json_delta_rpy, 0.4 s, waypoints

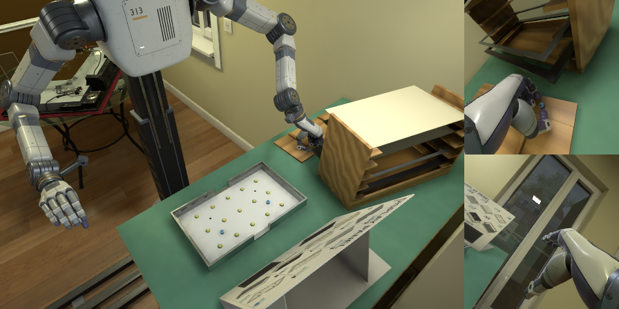R 418 -420 172, 82 7 -57, 57 5 82, 96, tips 15 -12 123, 21 106 124, 4 106 125, -13 107 122, -28 104 102. L 502 351 7, 13 -15 -98, -77 -64 0, 11, tips 17 -29 107, 18 -65 107, 7 -44 74, -10 -40 66, -22 -40 59. Base. Camera 993 -363 763, -60 43 -68, 62 79 -5

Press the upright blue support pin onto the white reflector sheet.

{"right": {"position": {"x": -0.1, "y": 0.4, "z": 0.4}, "thumb": {"thumb_x": -0.1, "thumb_y": 0.1, "thumb_z": 0.0}, "ring": {"ring_x": 0.0, "ring_y": -0.1, "ring_z": 0.0}, "little": {"little_x": 0.0, "little_y": -0.1, "little_z": 0.0}}, "left": {"position": {"x": -1.4, "y": 1.0, "z": -1.0}, "rotation": {"roll": 8.5, "pitch": 7.0, "yaw": 0.5}, "thumb": {"thumb_x": 0.0, "thumb_y": 0.7, "thumb_z": -0.1}, "index": {"index_x": -0.1, "index_y": 0.3, "index_z": 0.0}, "middle": {"middle_x": 0.0, "middle_y": -0.2, "middle_z": -0.3}, "ring": {"ring_x": 0.0, "ring_y": 0.3, "ring_z": -0.1}, "little": {"little_x": 0.4, "little_y": 0.2, "little_z": 0.1}}, "base": {"forward": 0.0, "left": -0.1, "turn_left": 0.0}}
